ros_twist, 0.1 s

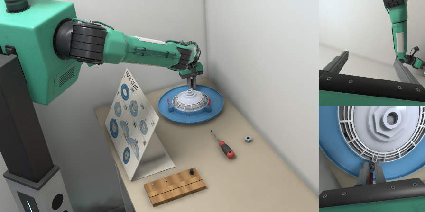R 714 -283 48, 0 0 -100, -70 72 0, 13. L 412 -59 407, 57 -78 27, 14 -23 -96, 110. Base. Camera -864 -1083 1202, 69 44 -58, 47 -88 -10

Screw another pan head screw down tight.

right_twist: {linear: {x: -0.004, y: -0.002, z: -0.003}, angular: {x: 0.01, y: 0.01, z: 0.03}}
right_gripper: {position: 0.013}
left_twist: {linear: {x: 0.000, y: 0.000, z: 0.000}, angular: {x: 0.00, y: 0.00, z: 0.00}}
left_gripper: {position: 0.110}
cmd_vel: {linear: {x: 0.000, y: 0.000}, angular: {z: 0.00}}
